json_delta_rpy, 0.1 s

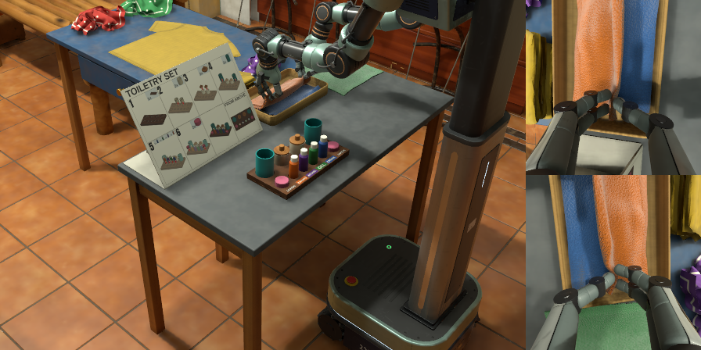R 569 -93 69, 17 25 -95, 98 1 17, 0, tips 0 -7 142, 12 9 146, -12 9 145. L 556 104 70, 17 -25 -95, -98 -1 -17, 2, tips 0 8 143, 12 -11 146, -12 -11 146. Base. Camera -670 1475 1117, 54 -59 -60, -73 -68 1

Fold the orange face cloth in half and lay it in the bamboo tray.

{"right": {"position": {"x": -1.9, "y": 0.0, "z": -3.5}, "rotation": {"roll": 0.0, "pitch": 0.5, "yaw": 0.0}}, "left": {"position": {"x": -2.2, "y": 0.2, "z": -3.8}, "grip": 0.00}}
